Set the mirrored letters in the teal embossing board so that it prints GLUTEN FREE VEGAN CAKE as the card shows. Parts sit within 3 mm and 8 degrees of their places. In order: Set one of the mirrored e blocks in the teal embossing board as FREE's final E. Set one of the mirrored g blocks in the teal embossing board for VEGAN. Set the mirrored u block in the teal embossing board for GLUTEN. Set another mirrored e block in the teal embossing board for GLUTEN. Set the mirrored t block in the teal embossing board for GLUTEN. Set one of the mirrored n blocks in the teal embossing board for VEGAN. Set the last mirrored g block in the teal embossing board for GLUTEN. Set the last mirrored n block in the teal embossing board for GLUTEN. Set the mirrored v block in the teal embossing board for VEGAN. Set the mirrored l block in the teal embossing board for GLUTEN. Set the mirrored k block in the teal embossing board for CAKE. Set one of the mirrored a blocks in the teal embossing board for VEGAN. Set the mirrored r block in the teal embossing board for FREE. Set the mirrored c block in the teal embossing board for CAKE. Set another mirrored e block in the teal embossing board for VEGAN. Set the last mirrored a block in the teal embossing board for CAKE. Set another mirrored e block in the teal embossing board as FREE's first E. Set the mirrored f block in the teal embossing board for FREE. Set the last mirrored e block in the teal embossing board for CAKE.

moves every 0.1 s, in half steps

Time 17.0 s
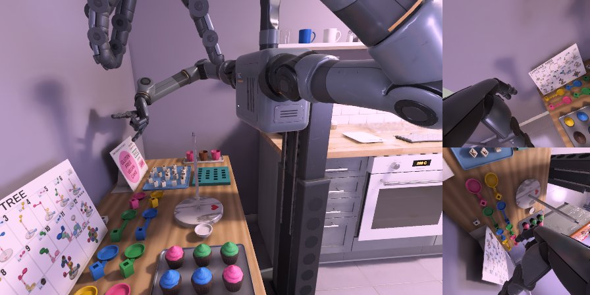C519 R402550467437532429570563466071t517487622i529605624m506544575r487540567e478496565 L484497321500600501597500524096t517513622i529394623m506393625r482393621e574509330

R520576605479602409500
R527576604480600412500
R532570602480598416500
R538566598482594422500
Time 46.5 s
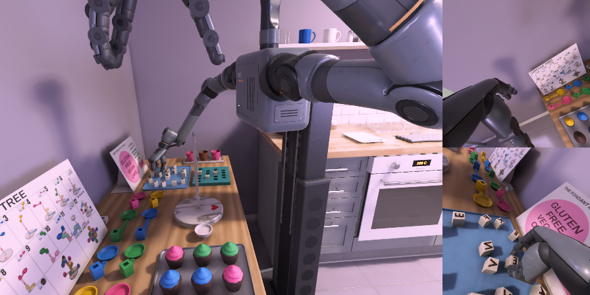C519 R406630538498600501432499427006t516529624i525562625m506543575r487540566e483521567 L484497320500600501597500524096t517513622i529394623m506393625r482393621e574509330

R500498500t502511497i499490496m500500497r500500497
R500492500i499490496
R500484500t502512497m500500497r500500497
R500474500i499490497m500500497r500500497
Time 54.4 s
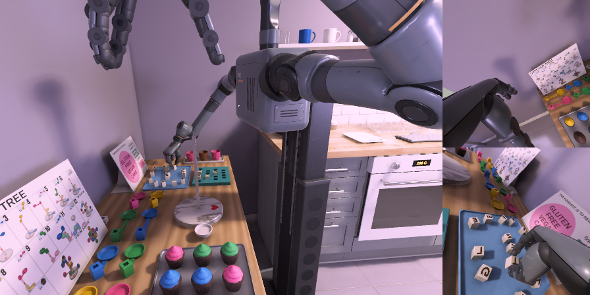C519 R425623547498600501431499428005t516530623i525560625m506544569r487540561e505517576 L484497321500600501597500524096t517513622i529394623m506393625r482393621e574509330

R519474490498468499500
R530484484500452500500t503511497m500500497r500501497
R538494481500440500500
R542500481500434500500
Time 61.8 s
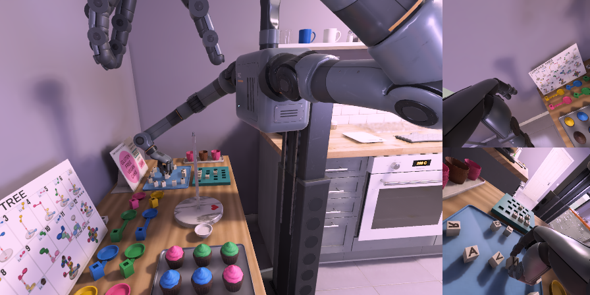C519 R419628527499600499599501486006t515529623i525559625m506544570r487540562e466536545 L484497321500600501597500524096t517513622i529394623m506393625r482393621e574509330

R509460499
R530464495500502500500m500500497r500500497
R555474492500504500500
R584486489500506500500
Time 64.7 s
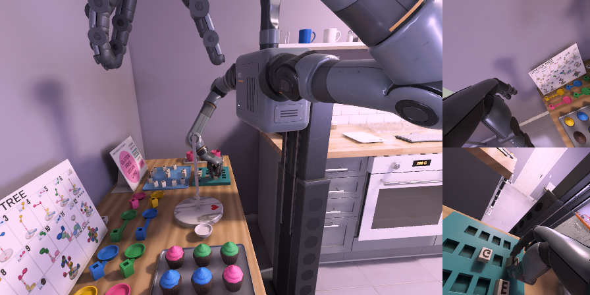C519 R486629518499600500596501473006t517529624i525560625m506545563r486543556e496522572 L484497320500600501597500524096t517513622i529394623m506393625r482393621e574509330

hold
hold
R502502501t502509498i499492498
Rt501503499i500497499
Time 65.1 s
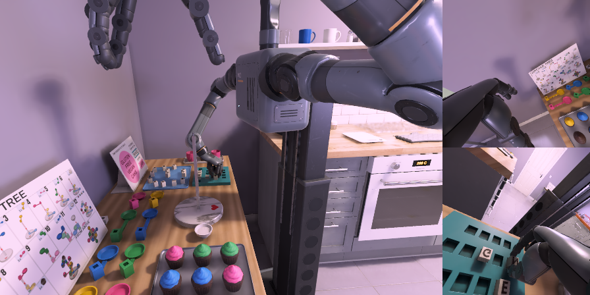C519 R486629518499600500596501473006t517529624i525560625m506545563r486543556e496522572 L484497321500600501597500524096t517513622i529394623m506393625r482393621e574509330

R500502500t500499500i500501500
R500502500t500499500
Rt500498500i500502500
R500498500t500498500i500502500
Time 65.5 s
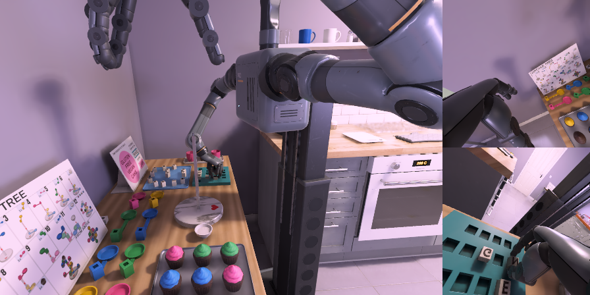C519 R486630518499600500596501473009t516527624i525561625m506545563r486543556e496522572 L484497321500600501597500524096t517513622i529394623m506393625r482393621e574509330

R500496500t501495500i501507500m500499502r500499502
R500494500t501495500i501507500m500499505r500499505
R500486500t500498500m500500506r500499505
R500476500m500500506r500499505
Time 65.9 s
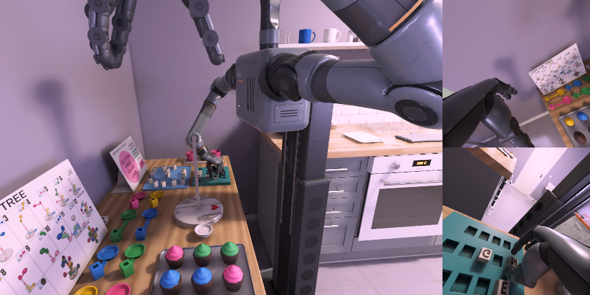C519 R486628518499600500596501473017t517523624i525568625m506544568r487542560e496521572 L484497321500600501597500524096t517513622i529394623m506393625r482393621e574509330

R497472501500498500500t500501500m500500506r500499505
R491472505500494500500m500499505r500499505
R472478517500484500500
R451488530500474500500
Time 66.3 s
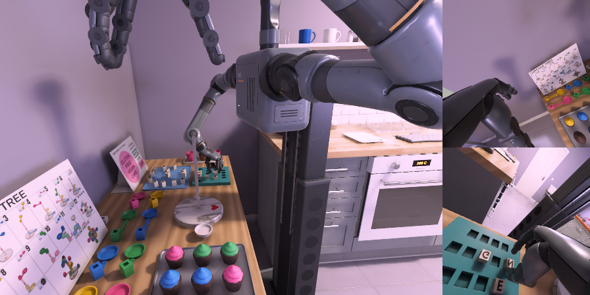C519 R483622519499600500598501479016t517523624i526569625m506544574r487541566e495516573 L484497321500600501597500524096t517513622i529394623m506393625r482393621e574509330

R428498544500462500500m500500501
R411502554501452498500
R402504559501446498500
R400502559500444500500
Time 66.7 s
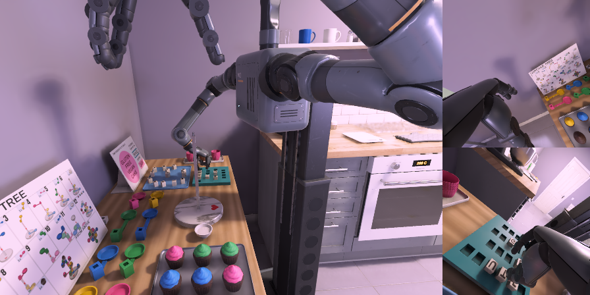C519 R466622530500600499599500512016t517523624i526569625m506544575r487541566e489520570 L484497321500600501597500524096t517513622i529394623m506393625r482393621e574509330

R402502559502444501500
R405502558502446501500
R416506552502454501500
R431512543502462501500
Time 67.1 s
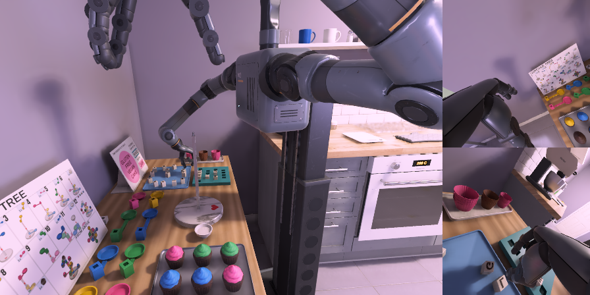C519 R448622541500600499589500545016t517523624i526569625m506544575r487541566e482522565 L484497320500600501597500524096t517513622i529394623m506393625r482393621e574509330

R452514528501474503500
R472514517501484503500
hold
hold
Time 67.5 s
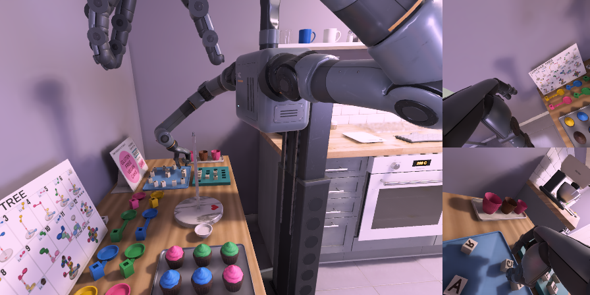C519 R439625546500600499580500559016t517523624i526569625m506544575r487541566e479524563 L484497321500600501597500524096t517513622i529394623m506393625r482393621e574509330

R500500500
hold
R500502500t500503500i500497500
R500514500t500505500i499494500
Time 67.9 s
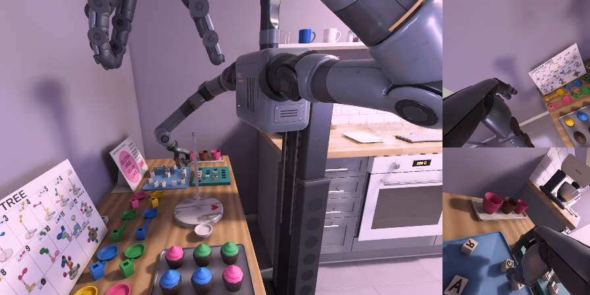C519 R439625546499600500580501559014t517525624i525568625m506544575r487541566e479524563 L484497321500600501597500524096t517513622i529394623m506393625r482393621e574509330

R500526500t500505500
R501526498t500504500i499494500
R500520500t500504500i499494500
R500512500t500504500i499494500
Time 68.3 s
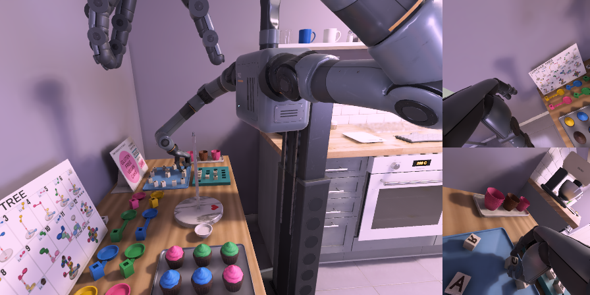C519 R439630546500600500581501559007t517529624i525562626m506544575r487541566e478527561 L484497321500600501597500524096t517513622i529394623m506393625r482393621e574509330

R500506500t501502499i500496498
Rt501507498i499493497m500500498r500500499
R502500501t502512496i499489495m500500497r500500497
R500496500
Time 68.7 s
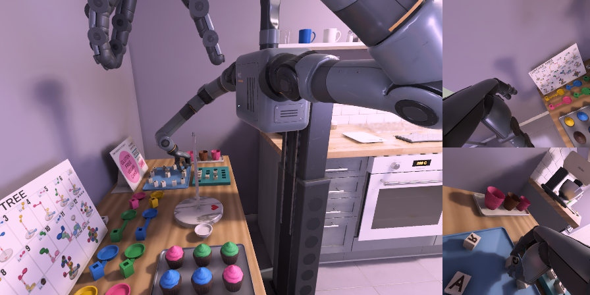C519 R439631546499600500580501559005t516530623i525560625m506544573r487541564e478528561 L484497321500600501597500524096t517513622i529394623m506393625r482393621e574509330

R500492500t502512497i499489496m500500497r500500497
R500484500m500500497r500500497
R500474500m500500497
R500464500500502500500m500500497r500500497
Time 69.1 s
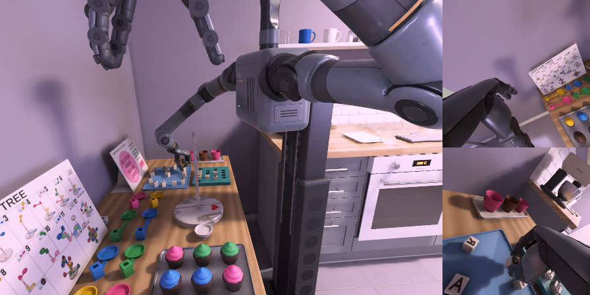C519 R439628546499600500580501559005t516530623i525560625m506544570r487541561e479526562 L484497321500600501597500524096t517513622i529394623m506393625r482393621e574509330

R502460501500506500500
R506464500500518500500m500500497r500501497
R512474503500534500500
R517486505501552498500m500500497r500501498
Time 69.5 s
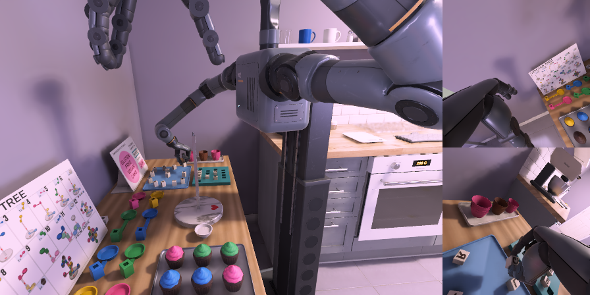C519 R440620546499600500588501548005t516530623i525560625m506544566r487542558e481521565 L484497320500600501597500524096t517513622i529394623m506393625r482393621e574509330

R521496506499564497500
R524500505498570499500
R524500505500570500500m500501498r500501499
R524500505500570500500
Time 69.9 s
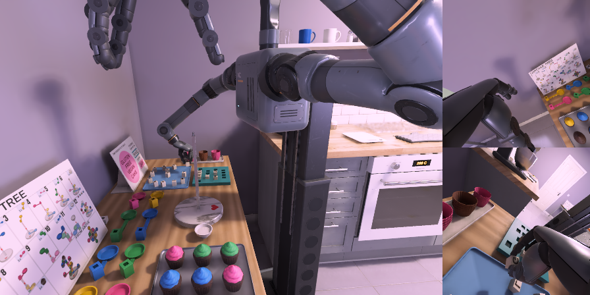C519 R446620548500600500600500493005t516530623i525560625m506544564r486543557e485521568 L484497321500600501597500524096t517513622i529394623m506393625r482393621e574509330

R524500505500572500500
R524498505500572500500
R524498505499570502500
R524500505497570501500
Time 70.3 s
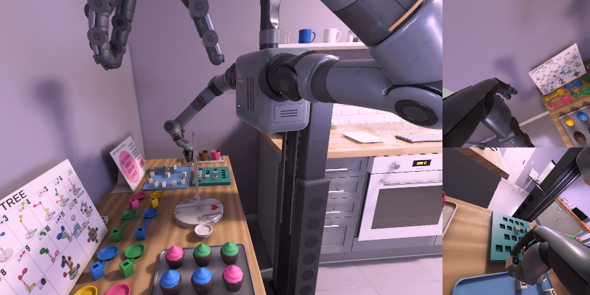C519 R450619549499600500582501443006t516530623i525560625m506545563r486543556e492518572 L484497321500600501597500524096t517513622i529394623m506393625r482393621e574509330

R524500505497572501500
R524500505500572500500
R523500507500570500500
R524500505499570502500
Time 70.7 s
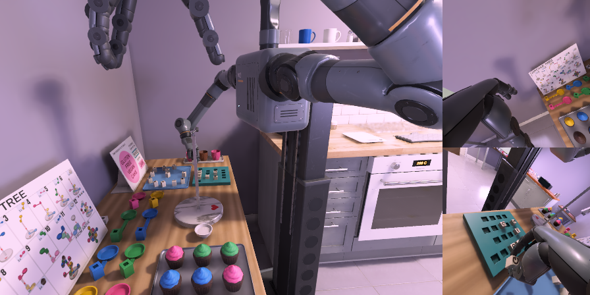C519 R455619550500600500548500412006t516530623i525560625m506545563r486543556e501512575 L484497321500600501597500524096t517513622i529394623m506393625r482393621e574509330

R524500505499570502500
R526500506499572502500
R524502505499570502500t504512497
R522504505499558502500e529466503
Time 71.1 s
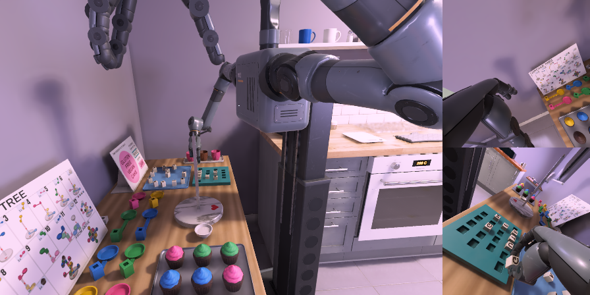C519 R460619552500600500491500400006t516530623i525560625m506545563r486543556e508501577 L484497321500600501597500524096t517513622i529394623m506393625r482393621e574509330

R516508502499546502500
R512514503499530502500
R506518502501516503500
R502524501502508501500
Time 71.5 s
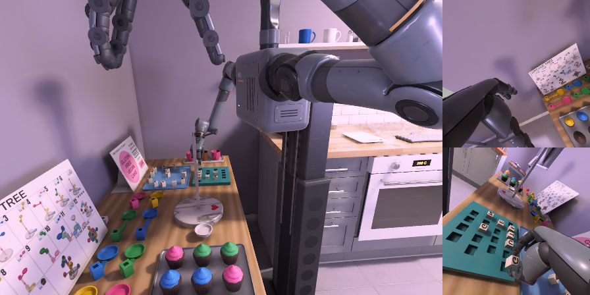C519 R462622553499600500472500404006t517530623i525560625m506545563r486543556e513500578 L484497321500600501597500524096t517513622i529394623m506393625r482393621e574509330

R501526498500502500500
R501518498
hold
hold
hold
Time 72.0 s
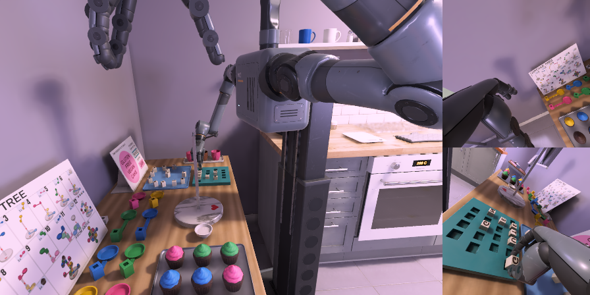C519 R462626553499600500471500404006t517530623i525560625m506545563r486543556e514504578 L484497321500600501597500524096t517513622i529394623m506393625r482393621e574509330

R498502499500498500500
R497506501500492500500
R498510504500492500500
R499510502
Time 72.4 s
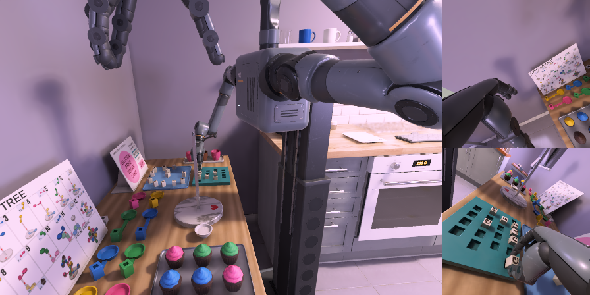C519 R462627553499600500475500403006t517530623i525560625m506545563r486543556e513506578 L484497321500600501597500524096t517513622i529394623m506393625r482393621e574509330

R500510500
R500510500
R500508500
hold
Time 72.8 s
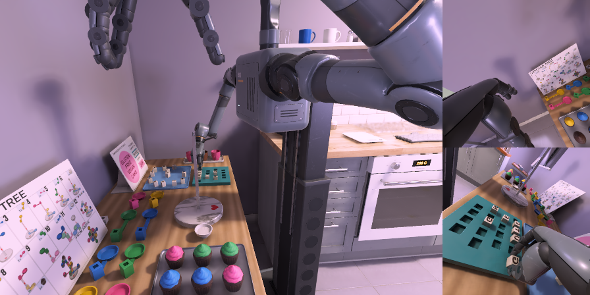C519 R462629553499600500475500403006t517530623i525560625m506545563r486543556e513508578 L484497321500600501597500524096t517513622i529394623m506393625r482393621e574509330

R500500500
hold
hold
R500500500t501506499i499494499
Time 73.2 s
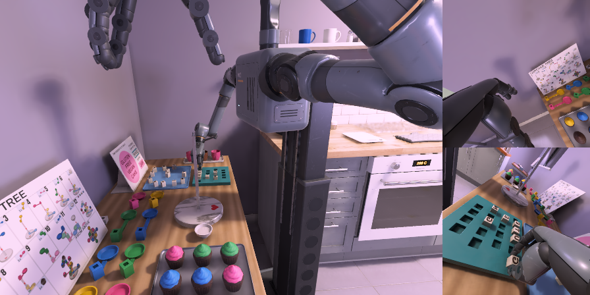C519 R462629553499600500475500403006t517530623i525560625m506545563r486543556e513508578 L484497321500600501597500524096t517513622i529394623m506393625r482393621e574509330

R500502500t499500500i500499500
Rt500499500i500501500
R500502500t500498500i500501499
Rt501498500i500502500
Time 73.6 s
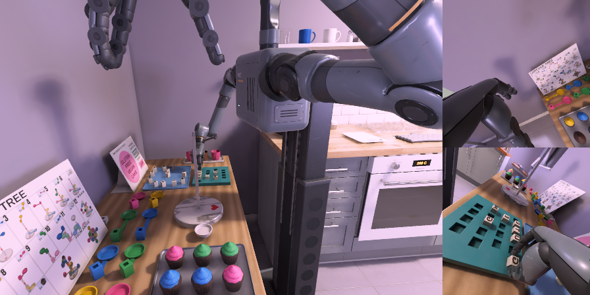C519 R462629553499600500475500403009t516528623i525562625m506545563r486543556e513509578 L484497321500600501597500524096t517513622i529394623m506393625r482393621e574509330

R500498500t500497500i500503500
R500496500t501495500i501506500m500499504r500499504
R500494500t500497500m500500506r500499505
R500486500i500504500m500501507r500499505
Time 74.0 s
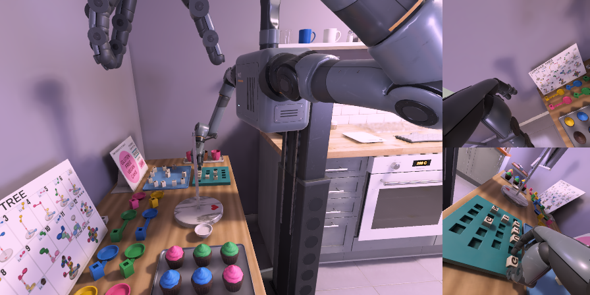C519 R462629553499600500475500403015t517524624i525567625m506544566r487542560e513508578 L484497321500600501597500524096t517513622i529394623m506393625r482393621e574509330

R500476500m500500506r500499505
R497472501m500500505r500499505
R489472500500504500500m500499504r500499504
R468478504500518500500
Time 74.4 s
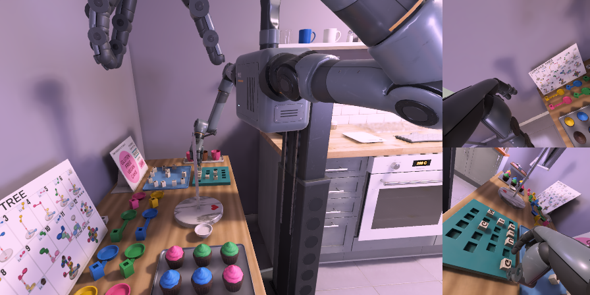C519 R461623553499600500474500403016t517524624i525569625m506544573r487541566e512502578 L484497321500600501597500524096t517513622i529394623m506393625r482393621e574509330

R445488508500532500500
R415496513500546500500m500500501
R394502515500556500500
R385502516500562500500
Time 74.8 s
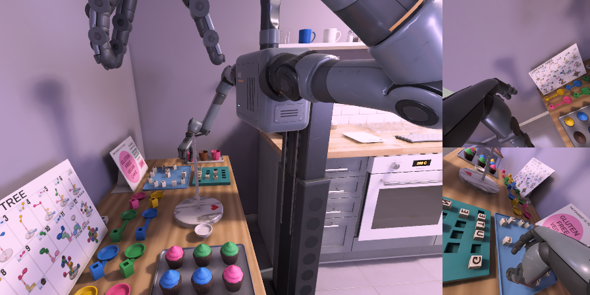C519 R445622556499600500445500416016t517524624i525569625m506544575r487540566e511506578 L484497321500600501597500524096t517513622i529394623m506393625r482393621e574509330

R385502516500564500500
R385500516501564503500
R387500517501562503500
R401506514502556501500
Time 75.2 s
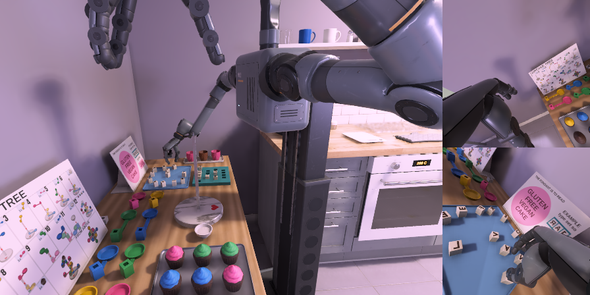C519 R420622559499600500413499450016t517524624i525569625m506544575r487540566e504513576 L484497321500600501597500524096t517513622i529394623m506393625r482393621e574509330

R419512512502546501500
R445514508502532501500
R468512504502518501500
R487508501
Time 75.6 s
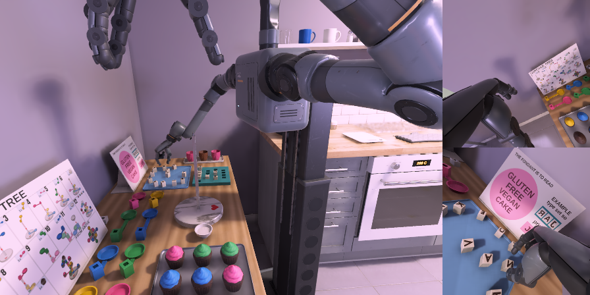C519 R407625561499600500404500474016t517524624i525569625m506544575r487540566e497517573 L484497321500600501597500524096t517513622i529394623m506393625r482393621e574509330

hold
hold
hold
R499514502500502500500t500503500i500497500
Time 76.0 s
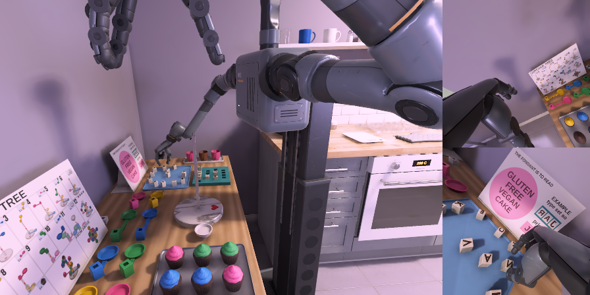C519 R407625561499600501404499474016t517524624i525569625m506544575r487540566e496518573 L484497321500600501597500524096t517513622i529394623m506393625r482393621e574509330

R499526502499504502500t500505500i499495500
R500528500
R502520501500502500500t500504500i499495500
R500512500t500504500i499495500
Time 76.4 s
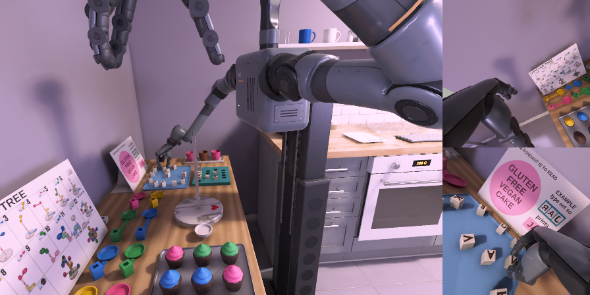C519 R407630561499600500403499476008t517529624i525563625m506544575r487540566e497523572 L484497321500600501597500524096t517513622i529394623m506393625r482393621e574509330

Rt500504500i499495500
Rt501501499i500498499
Rt501506498i500494497m500500498r500500499
R502498501t501510497i499490496m500500497r500500497
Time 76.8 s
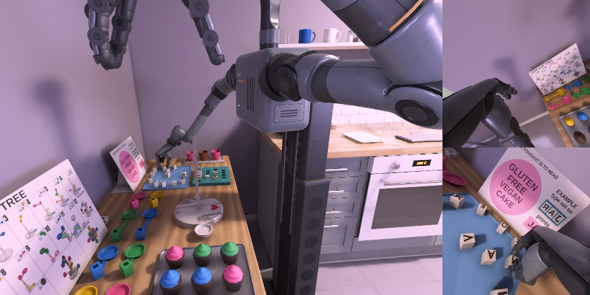C519 R407631561499600501403499476007t517529623i525561625m506544575r487540566e497524572 L484497320500600501597500524096t517513622i529394623m506393625r482393621e574509330

R500492500t501512497i499489496
R500482500i499490497m500500497r500500497
R501474498m500500497r500500497
R503466497m500500497
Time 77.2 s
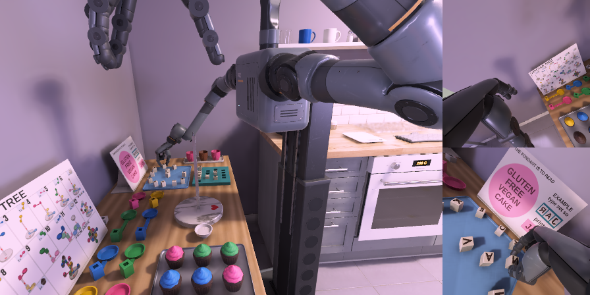C519 R407626561499600501403499476005t515531623i525561624m506544570r487541562e497521573 L484497321500600501597500524096t517513622i529394623m506393625r482393621e574509330

R507460494500502500500t503510498m500500497r500500497
R525464480500506500500
R548474461500512500500m500500497r500501497
R574488440500520500500
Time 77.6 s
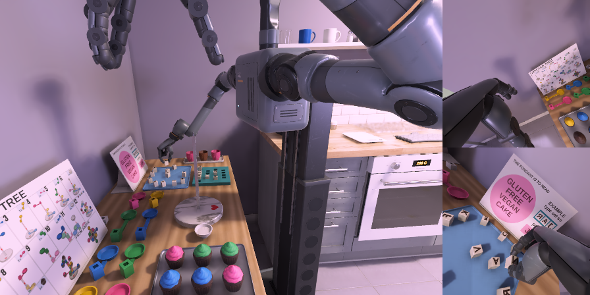C519 R414620555499600501402499482005t516531623i525561625m506544567r487541559e502514576 L484497321500600501597500524096t517513622i529394623m506393625r482393621e574509330

R591496425500524500500t503510497m500500497r500501498e559494513
R599500417500526500500e555500509
R599500417500526500500e550508505
R598500419498526499500m500501498r500501499e553520502
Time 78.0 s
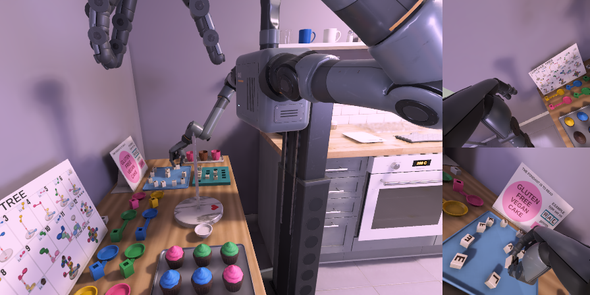C519 R433620540499600501400499499005t516531623i525561625m506544565r487542557e515514578 L484497321500600501597500524096t517513622i529394623m506393625r482393621e574509330

R598500419498526499500e550530499
R600500420501528498500
R597500421501526498500
R582502432500522500500
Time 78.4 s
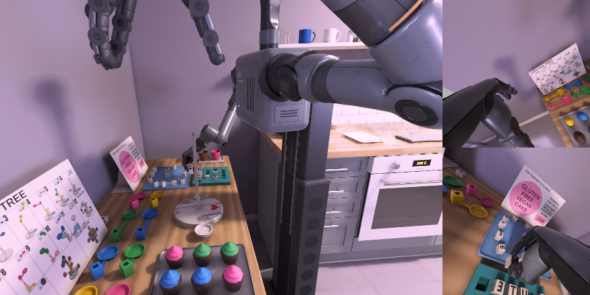C519 R456620521499600501402499521006t516531623i525561625m506545563r486543556e526522577 L484497321500600501597500524096t517513622i529394623m506393625r482393621e574509330

R562506448500518500500
R541514467500512500500e524538484
R523520481
R509526493499502497500
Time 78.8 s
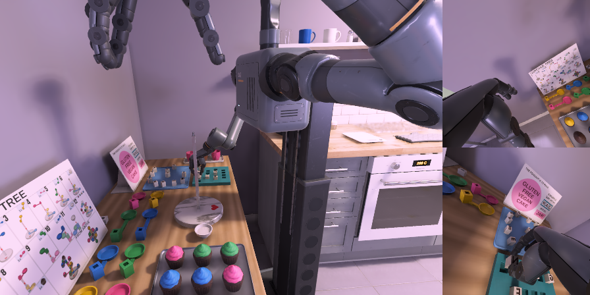C519 R464623514499600502404499528006t516531623i525561625m506545563r486543556e533531573 L484497320500600501597500524096t517513622i529394623m506393625r482393621e574509330

R503528497
R500518500
hold
hold
R502500501
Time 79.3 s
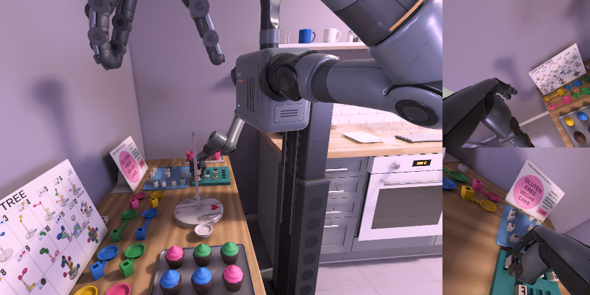C519 R465626514500600501404500528006t516531623i525561625m506545563r486543556e533534572 L484497320500600501597500524096t517513622i529394623m506393625r482393621e574509330

R502504501
R500508500500498500500
R500510500
R500510500
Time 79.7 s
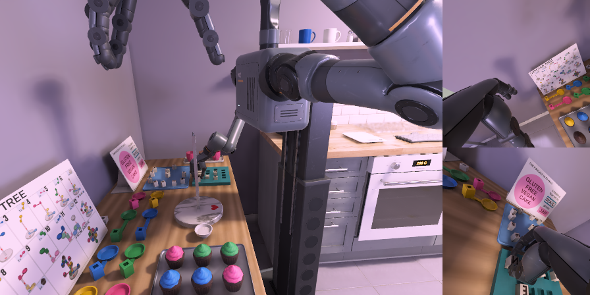C519 R465628514500600501404500528006t516531623i525561625m506545563r486543556e534535572 L484497321500600501597500524096t517513622i529394623m506393625r482393621e574509330

R500510500
R499510502
hold
R500502500
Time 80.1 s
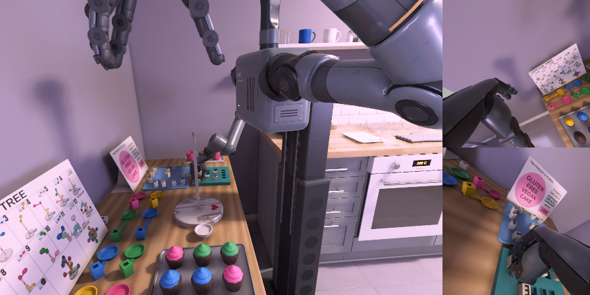C519 R465630514500600501404500528006t516531623i525561625m506545563r486543556e534536571 L484497321500600501597500524096t517513622i529394623m506393625r482393621e574509330

hold
hold
R500500500t502507498i499492497
R500502500t501503499i500497499
Rt500499500i500501500
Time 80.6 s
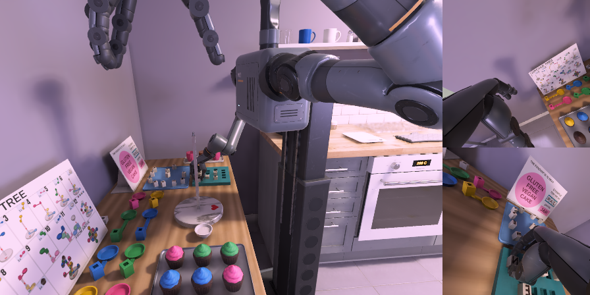C519 R465630514500600501404500528007t516530623i525561625m506545563r486543556e534536571 L484497321500600501597500524096t517513622i529394623m506393625r482393621e574509330

R500502500t500499500i500502500
R500500500t500498500i500502500
R500498500t500498500i500502500
R500496500t500495500i500505500m500499502r500499502
